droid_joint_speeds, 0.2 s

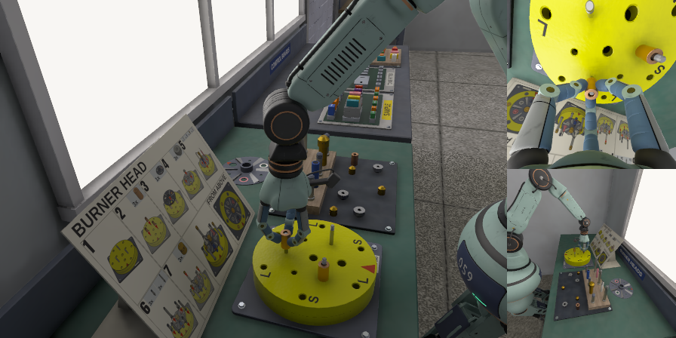R joints 5 22 109 1 41 -71, 451 -45 948, 0 0 -100, 42 91 0, 15, tips 0 -15 146, 12 8 145, -14 7 145. Torso joints 282. Base. Camera 542 529 1448, -5 -86 -51, -99 9 -5

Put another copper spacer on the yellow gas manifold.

[0.00, 0.10, 0.03, 0.00, -0.13, 0.00, 1.00, 0.000, 0.000, 0.000, 0.000, 0.000, 0.000, 0.000, 0.000, 0.000, 0.000, 0.000, 0.000, 0.00]
